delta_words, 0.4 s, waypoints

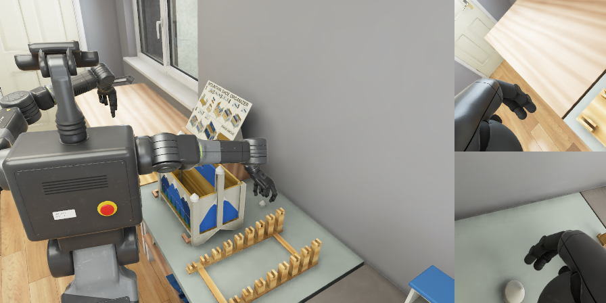R 203 887 1175, 0 100 0, 88 0 -47, 60, tips 15 9 124, 23 84 125, 6 85 125, -10 40 66, -21 39 59. L -483 546 1309, -2 100 3, 28 3 -96, 60, tips 15 -9 124, 24 -84 125, 6 -84 125, -10 -40 66, -21 -39 59. Base. Camera 1719, 2 49 87, 100 -4 0

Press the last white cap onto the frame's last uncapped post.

R left 2 down 19 near 3 close 23t500513500i500488500m500488500r500500500l500501499 L right 0 tipaway 0 close 1t500500500i500500500m500499500r500500500l500500500 B500500501
